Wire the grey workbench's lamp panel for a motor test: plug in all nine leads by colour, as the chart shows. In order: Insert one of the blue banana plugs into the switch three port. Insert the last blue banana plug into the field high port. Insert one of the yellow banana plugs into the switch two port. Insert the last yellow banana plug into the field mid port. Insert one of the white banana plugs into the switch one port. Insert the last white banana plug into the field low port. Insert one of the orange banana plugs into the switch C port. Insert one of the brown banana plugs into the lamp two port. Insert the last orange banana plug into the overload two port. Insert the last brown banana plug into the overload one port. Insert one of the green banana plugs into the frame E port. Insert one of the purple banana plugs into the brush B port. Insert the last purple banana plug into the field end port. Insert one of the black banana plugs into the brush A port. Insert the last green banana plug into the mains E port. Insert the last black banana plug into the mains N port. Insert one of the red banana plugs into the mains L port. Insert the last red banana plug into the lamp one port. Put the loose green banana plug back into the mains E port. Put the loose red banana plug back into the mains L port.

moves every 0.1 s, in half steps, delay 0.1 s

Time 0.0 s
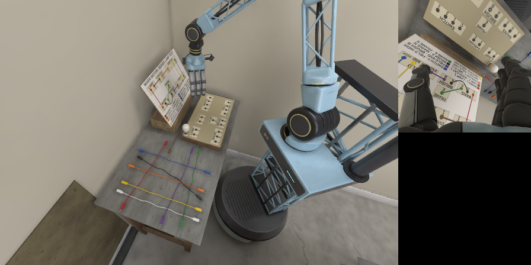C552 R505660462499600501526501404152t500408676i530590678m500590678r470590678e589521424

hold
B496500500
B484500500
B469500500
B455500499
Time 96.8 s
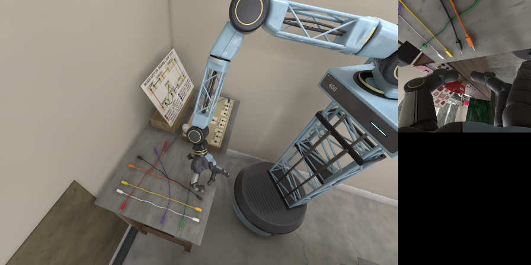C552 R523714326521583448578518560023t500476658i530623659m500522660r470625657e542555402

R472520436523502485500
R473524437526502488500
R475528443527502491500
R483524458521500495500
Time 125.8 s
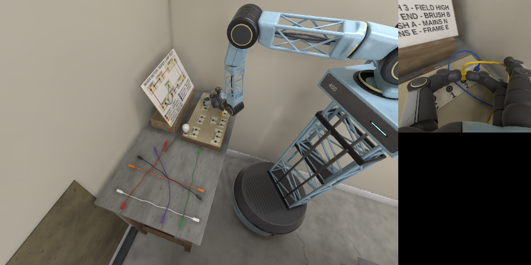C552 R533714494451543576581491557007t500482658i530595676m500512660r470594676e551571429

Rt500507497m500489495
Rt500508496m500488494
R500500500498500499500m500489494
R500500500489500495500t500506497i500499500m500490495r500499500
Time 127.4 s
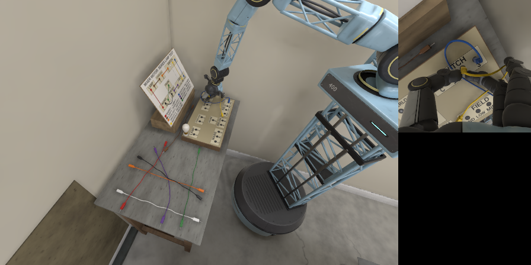C552 R534716494495598519582493557005t500483658i530595676m500511660r470594676e560541443

R500508500467502481500
R502512501478502486500
R503514499
R503514499
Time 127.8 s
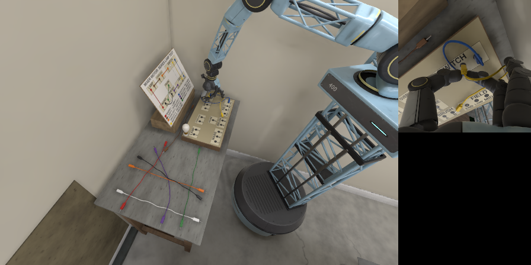C552 R535717493505600504582494557005t500483658i530595676m500511660r470594676e561545445

R503512499
R502510501
hold
hold
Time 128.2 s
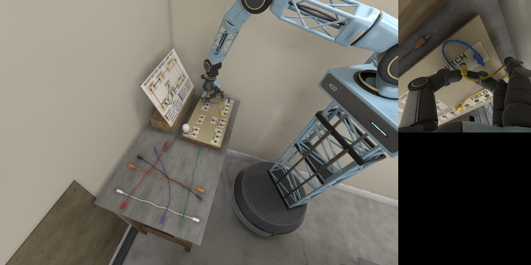C552 R535717493505600504582494557004t500483658i530595676m500511660r470594676e561546445

hold
R500502500m500487493r500501500
R500496500t500506497i500509495m500492495r500510496
R499488502t500501499i500520488m500501499r500520489
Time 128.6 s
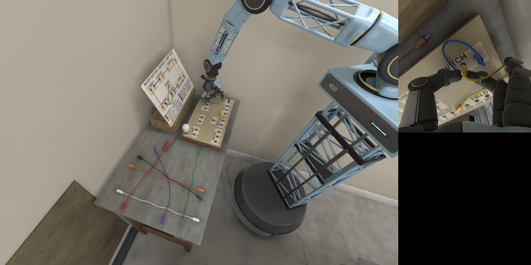C552 R535717493505600504582494557004t500483658i530596676m500511660r470597675e561546445

R498480504t500497500i500521487m500507500r500526483e508482506
R496480507i500516489m500507500r500521485e506486505
R495486509i500513490m500507501r500513490
Ri500509493m500503500
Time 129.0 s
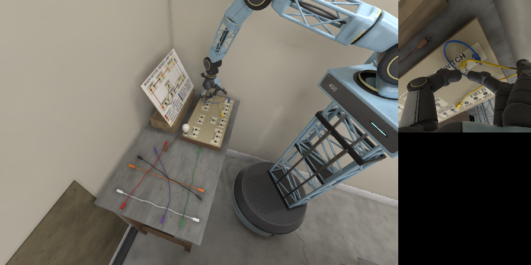C552 R534714495505600504582494557013t500481658i530619662m500517660r470623658e561543446

R497498501i500506495
hold
hold
hold
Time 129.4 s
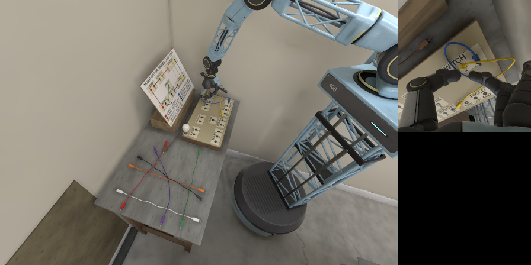C552 R534714495505600504582493557015t500480658i530624657m500518660r470625657e561543446

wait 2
R500498500t500503500m500498500
Rt500505500m500495500
Rt500505500
Rt500504500m500495500
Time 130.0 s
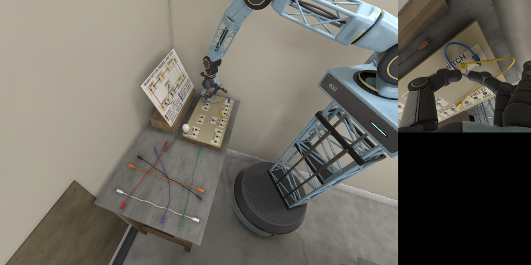C552 R534713495505600504582494557008t500484658i530624657m500515660r470625657e561543446

R500506500t500504500m500495500
R500512500t500504500m500495500
R500516500m500495500
R500514500t500504499m500496500
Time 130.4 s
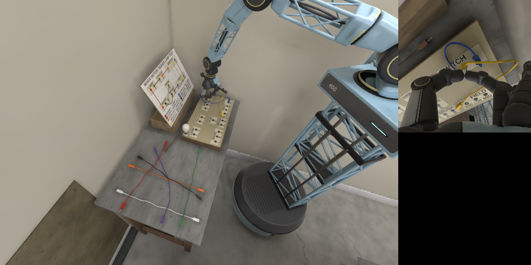C552 R534715495505600504582493557000t500488658i530624657m500509660r470625657e561545446

R501514498t500501499i500499501m500497499
R501514498t500506496i500495504m500490494r500497503
Rt500511493i500493506m500483489r500493506
Rt500514491i500492506m500479486r500492507
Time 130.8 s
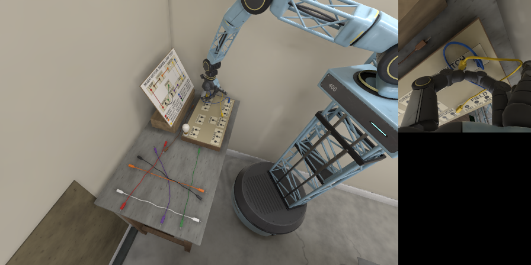C552 R534718495505600504582493557000t500489657i530621660m500507659r470622659e561547446

Rt500513492i500492506r500492506
Ri500492506r500492506
Ri500492505r500492506
R500500500i500492505r500492505
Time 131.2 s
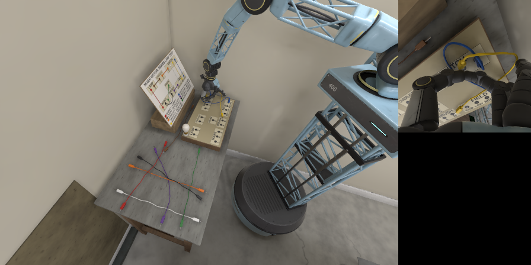C552 R534718495505600504582494557000t500490657i530611667m500507659r470613667e561547446

Ri500492505r500492505
Ri500492505r500496503
Ri500492504r500494503
Ri500491504r500496502
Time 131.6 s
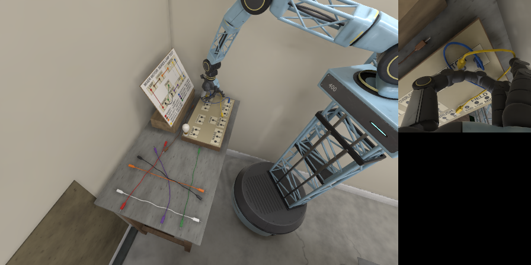C552 R534718495505600504582494557000t500490657i530602673m500507659r470607671e561547446

Ri500493504r500501499
hold
hold
hold
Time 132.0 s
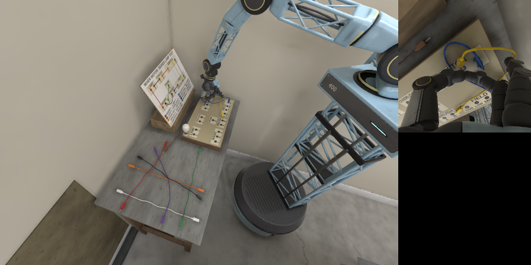C552 R534718495505600504582494557000t500490657i530595676m500507659r470602674e561547446

Ri500499500
Rt500511492i500499500m500481487r500505497
Rt500508495i500494502m500487492r500501500
Rt500503497i500491503m500493495r500497501
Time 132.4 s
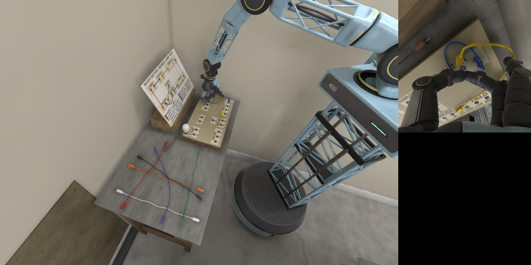C552 R534718495505600504582494557000t500490657i530593677m500507659r470605673e561547446

Rt500499499i500491503m500499499r500495503
Rt500498500i500501500m500501500r500500499
Rt500498500i500512495m500501500r500504497
Ri500517493r500511493
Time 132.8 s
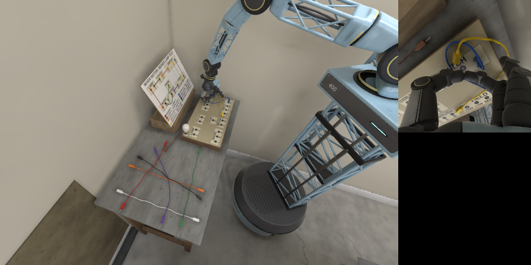C552 R534718495505600504582494557000t500487657i530590678m500509659r470600675e561547446

Rt500500499i500516492m500499499r500515490
Rt500506496i500512494m500491494
Rt500511493i500504498m500483489r500507495
Rt500512493i500495502m500483488r500501499
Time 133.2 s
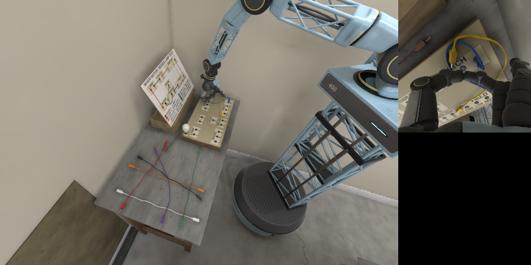C552 R534718495505600504582493557000t500489656i530607670m500506657r470611668e561547446

Rt500507496i500492505m500489493r500496503
R500496500t500503497i500497502m500493495r500499501
R500488500t500494500i500511494m500505499r500505496
R500472500t500485502i500516490m500517502r500513490
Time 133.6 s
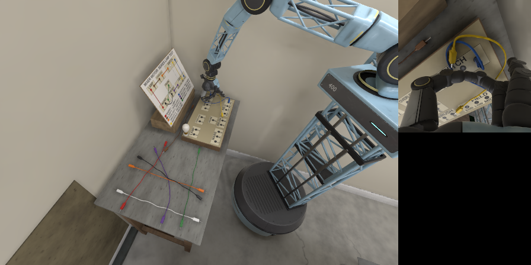C552 R534717495505600504582494557000t500488655i530603673m500507657r470608670e561546446

R501456498498502499500t500483503i500515489m500520503
R507444490496508500500t500487502i500510492m500515503r500512491
R513434479491516500500t500494501m500506502
R524436461484526496500t500499500i500506495m500501501
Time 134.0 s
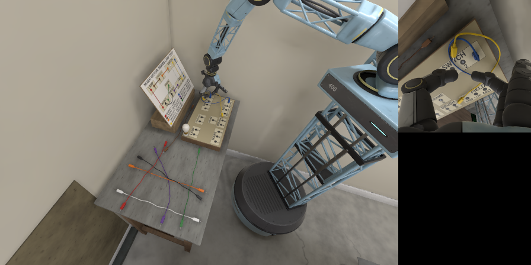C552 R535706493505600501585495552029t500473657i530615665m500525660r470620661e563536445

R536448442478532495500t500501500m500499500r500505495
R547472425471538492500m500498500
R555494413467540490500t500502501i500505496r500503497
R557516410465540489500i500505496
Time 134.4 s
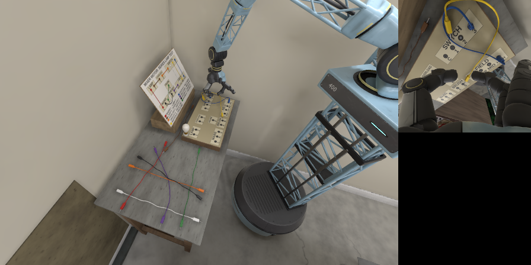C552 R544699479508598482596498530027t500474657i530619662m500524660r470624657e567528448

R553532413465538489500i500505496m500499500e526530547
R546542427469534491500t500501500i500504496m500499500
R538546443475528492500i500503497
R525538463482518495500t500501500m500499500
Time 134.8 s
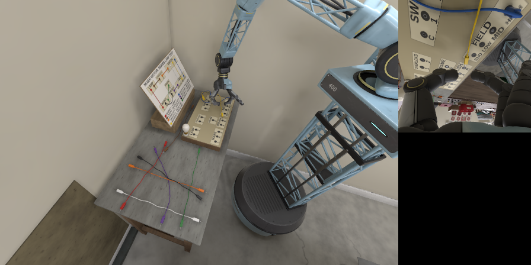C552 R554707463508592461600494506025t500475658i530623658m500523660r470625657e571535456

R513528479490510497500m500499500
R505516494496504500500t500501500
R502508496
hold
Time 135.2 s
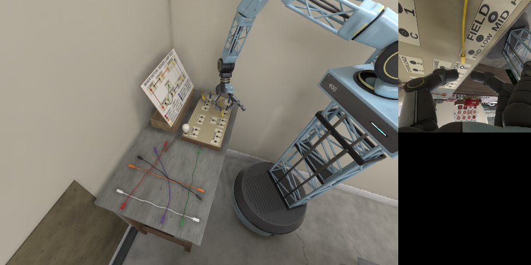C552 R556711461507590457600493502023t500475658i530624657m500522660r470625657e572539458

hold
hold
R499510502
R501522503
R500538504
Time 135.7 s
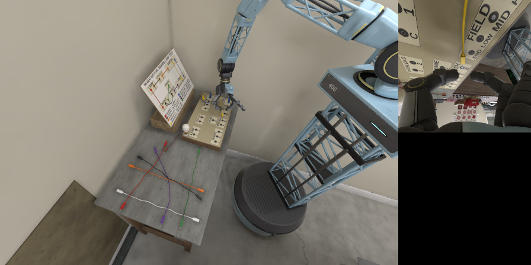C552 R556712461507590457600493502023t500476658i530624657m500522660r470625657e572541459

R501546507
R500544504
R501534503
R500522500
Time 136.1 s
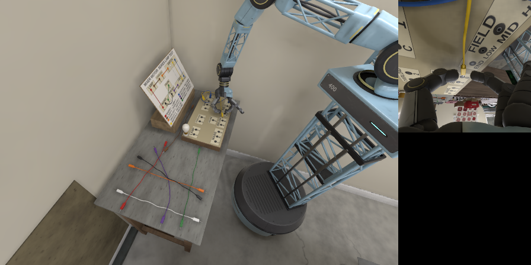C552 R556720462507590456600493502023t500476658i530624657m500522660r470625657e571550460

R500514500
R500508500
hold
hold
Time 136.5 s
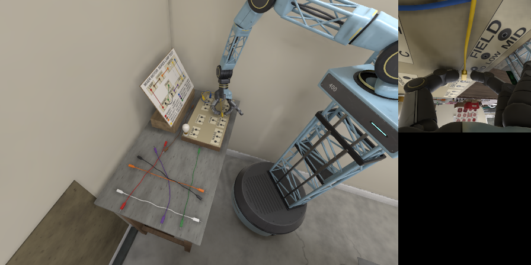C552 R555722462506590457600494502022t500477656i530624657m500522660r470625657e571551460

hold
Rt500498503
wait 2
R504508500t500501502m500496500
Rt500503501m500495500
Rm500495500
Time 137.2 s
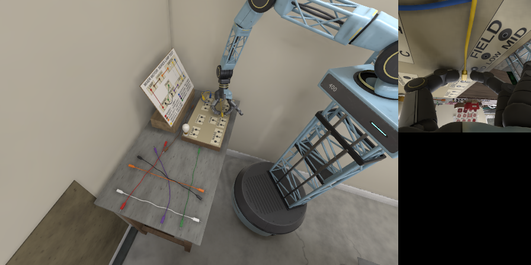C552 R555722462506590457600495502018t500478657i530624657m500519660r470625657e571550461

R504508500t500503501m500495500
Rm500495500
Rt500502502m500495500
Rt500503501m500495500
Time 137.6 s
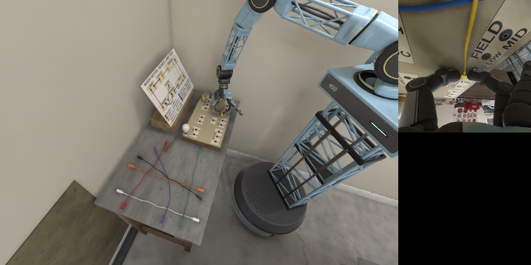C552 R555722462506590457600494502011t500480657i530624657m500514660r470625657e571551461

Rt500498501m500499500
Rt500501500i500498502m500495497r500498502
Rt500504498i500493506m500491494r500493506
Rt500507498m500488493r500493506
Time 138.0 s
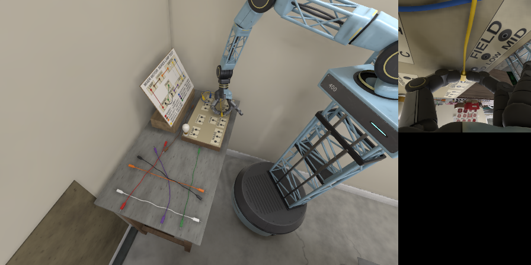C552 R555722462506590457600494502008t500480656i530623659m500512659r470623659e571551461

Ri500492506r500492506
R504500500t500507499i500492506m500488494r500492506
R504492500i500492506r500492506
R503476499i500492505r500492505
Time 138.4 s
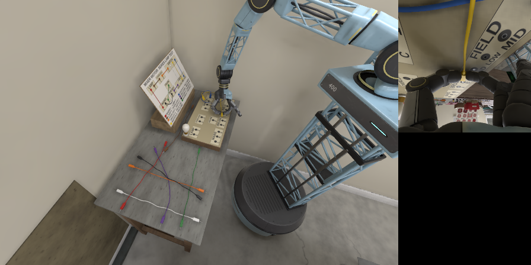C552 R556722462507590457600494502007t500482656i530613666m500512660r470613666e571550460

R501462498t500504499i500492505m500491495r500492505
R500454500t500502500i500492505m500494497r500492505
R500456500i500492505r500492505
R500472500i500492504r500492505
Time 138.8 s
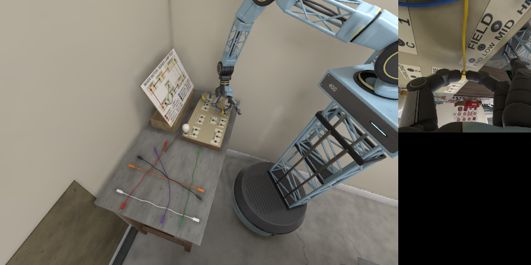C552 R556714462507590457600494502007t500481657i530603672m500512661r470603672e572542459

Rr500494503
R501500498
Ri500496502
Rr500498501
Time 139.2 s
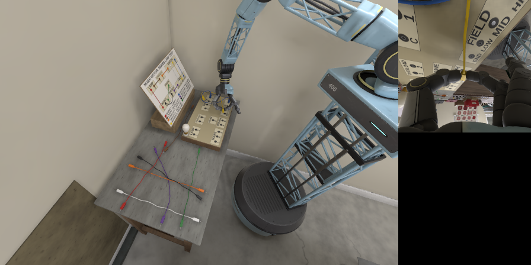C552 R556713462507590457600493502007t500481657i530596676m500512661r470597675e571541459

hold
hold
R497488501
R495470502503498499500
R490444506507496499500
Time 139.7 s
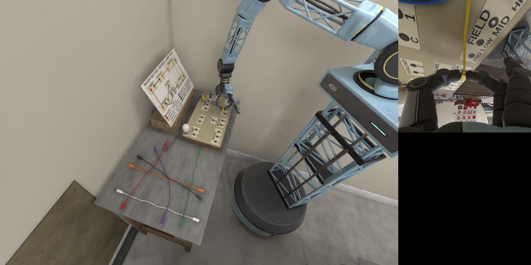C552 R556710462507590457600493502007t500481657i530594677m500512661r470596676e571539458

R487420509512494499500e498420468
R482394513513492500500t500503498r500499500e499396453
R478374516516490499500e498384434
R476362517519490498500t500504498m500492495
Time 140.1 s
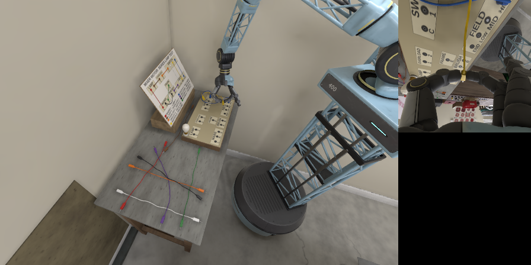C552 R552690465508594466600494507007t500481657i530594677m500512661r470595676e571519449

R475358514519490498500t500505498m500491495
R476356517518488500500m500490494
R476356517518488500500t500506497m500488493
R475356519519488498500t500507496m500487492
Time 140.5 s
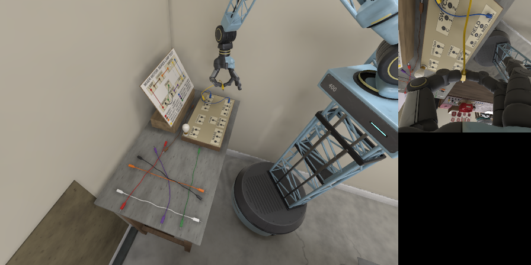C552 R547661469509598480599493513007t500482657i530594677m500512660r470595676e574495431

R474358516519490498500
R475360510519490498500t500508497m500486492e535416417
R479364503518488500500e541420420
R480378481518488500500e540426413
